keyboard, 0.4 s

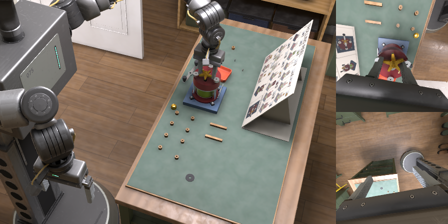R -232 960 569, 0 100 0, -96 0 27, 110. L 173 1234 1270, 0 100 0, -89 0 45, 47. Base. Camera 1418, 1 76 65, 100 -2 0

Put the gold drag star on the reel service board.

L> w3 q50 x8
